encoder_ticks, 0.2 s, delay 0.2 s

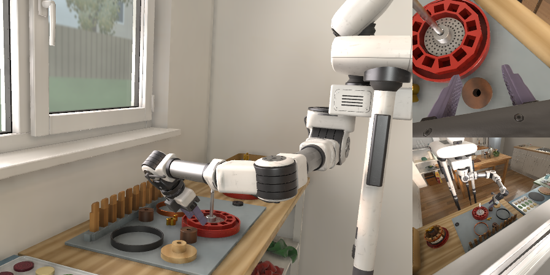R joints -83 85 96 104 57 92 99, 592 131 87, -32 -55 -77, -87 50 1, 58. Torso joints 666. Base. Camera 147 1206 494, 36 -92 -14, -93 -37 5
1102,3015,3139,3231,2701,3098,3178,58,666,0,0,2048

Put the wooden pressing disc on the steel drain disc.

1061,3051,3138,3119,2726,3163,3317,62,664,0,0,2048
